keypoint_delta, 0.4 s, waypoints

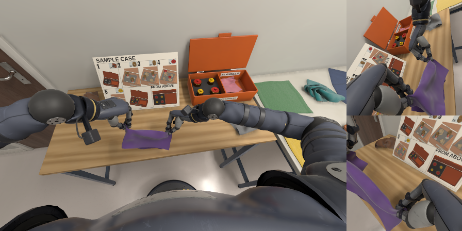R -17 533 253, -43 79 -44, -54 17 82, 0, tips 16 40 124, 25 50 126, 6 47 124, -10 43 56, -22 42 50. L -167 426 230, 0 100 0, -70 0 -71, 0, tips 17 -34 124, 25 -49 125, 6 -46 125, -10 -43 56, -22 -42 51. Base. Head -8 58. Camera 1526, 0 85 53, 100 0 0

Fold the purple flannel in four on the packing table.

R509469492537534542539532544t506542475i492477488m498482487r500500500l501500501 L504526511503499496495499502t504457477i492520489m497519487r500500500l501500500 B500500500
